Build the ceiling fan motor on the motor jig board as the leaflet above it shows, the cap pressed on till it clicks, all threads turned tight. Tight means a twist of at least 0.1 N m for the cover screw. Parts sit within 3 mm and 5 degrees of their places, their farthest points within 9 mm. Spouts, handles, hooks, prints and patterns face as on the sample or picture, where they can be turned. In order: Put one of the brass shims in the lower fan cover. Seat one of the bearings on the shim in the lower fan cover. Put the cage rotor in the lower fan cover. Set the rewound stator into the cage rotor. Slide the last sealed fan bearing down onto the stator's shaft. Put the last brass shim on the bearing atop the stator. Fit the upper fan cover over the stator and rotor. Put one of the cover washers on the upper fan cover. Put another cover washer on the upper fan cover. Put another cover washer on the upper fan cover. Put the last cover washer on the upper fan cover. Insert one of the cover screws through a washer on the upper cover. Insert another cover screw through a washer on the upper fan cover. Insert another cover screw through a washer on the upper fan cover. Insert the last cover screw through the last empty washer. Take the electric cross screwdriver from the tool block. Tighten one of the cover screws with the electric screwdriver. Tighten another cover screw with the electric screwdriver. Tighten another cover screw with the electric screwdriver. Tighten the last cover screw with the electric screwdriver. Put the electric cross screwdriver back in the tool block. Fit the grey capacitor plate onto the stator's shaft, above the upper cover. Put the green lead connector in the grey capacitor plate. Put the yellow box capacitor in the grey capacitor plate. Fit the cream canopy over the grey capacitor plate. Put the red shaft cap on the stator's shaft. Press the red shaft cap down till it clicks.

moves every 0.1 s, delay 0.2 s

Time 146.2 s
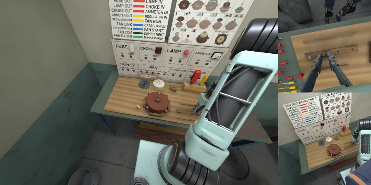C552 R614667336500600499400500510023e572526305

R500500500
R500500500500500500477
hold
R500500500
hold
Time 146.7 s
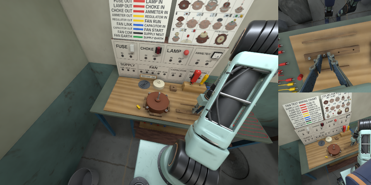C552 R614668336500600500400500510023e573526305

hold
hold
hold
hold
R500492500
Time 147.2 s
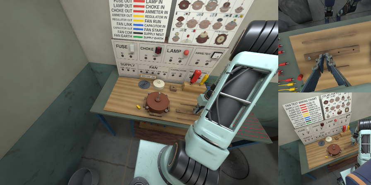C552 R614668336500600500400500510010e573526305

R498484501500499500500
R486479506500496500500
R472479513500494500500
R462480519500492500500
R456482521500490500500
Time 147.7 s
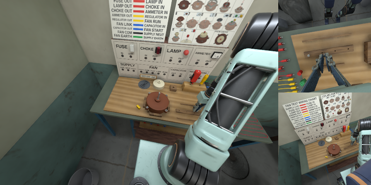C552 R609661338500600500400500506010e569523303

R453484522500489500500e470490499
R452486523500490500500
R453487523500490501500
R452488524500490501500
R452489524500490500500
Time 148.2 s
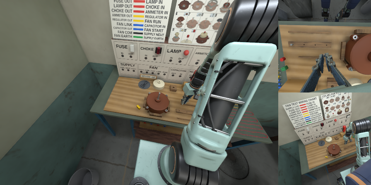C552 R585652350501600500401501488010e554516301

R451490524500490500500
R452490523500490501500
R451492523500490501500
R452494524500490500500
R451495524500490500500
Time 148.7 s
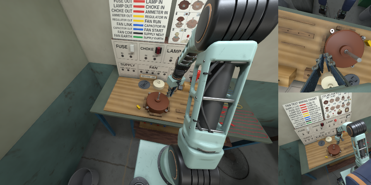C552 R558646363500600500405500469010e542515301

R451497524500489500500
R451500524500489501500
R454505522501491501500
R461510520501492500500
R474513513501494500500
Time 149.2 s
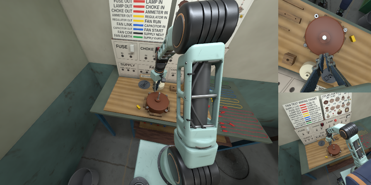C552 R532645376500600499413500451010e532519307

R487513506500496501500
R496508502
R499503501501499501500
hold
hold
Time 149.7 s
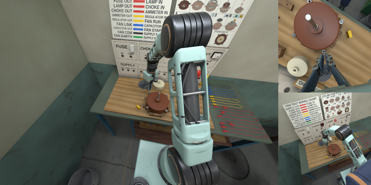C552 R522650381500600500417500444010e528525312

hold
hold
R500500500
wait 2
R503505498498500501500
R505509496497500503500
R505509497e503505505
R503507499499500501500
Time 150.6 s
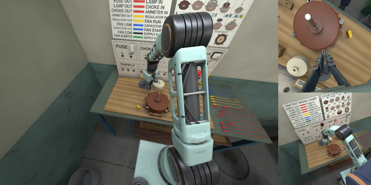C552 R522651380499600499417499444010e528525313

R500506499
R499506500
R499506500
R500506500
R500504499
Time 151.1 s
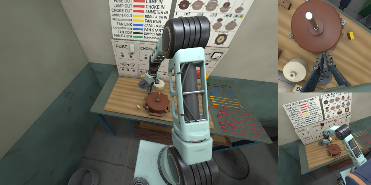C552 R523655379497600497418496444010e529527315

hold
R500500500
hold
hold
R500502500
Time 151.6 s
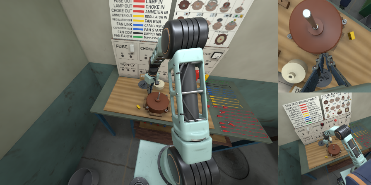C552 R523657379497600497418496444009e529528316

R500504500
R500504500
hold
hold
R500500500
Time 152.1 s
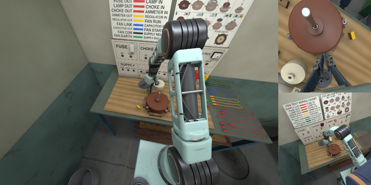C552 R523658379497600497417496444010e529528316

hold
hold
hold
R500501501500500500510
R500501501500500500508
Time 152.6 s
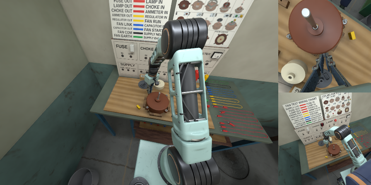C552 R523658379497600497417496444009e529528316

hold
hold
hold
hold
R500492500
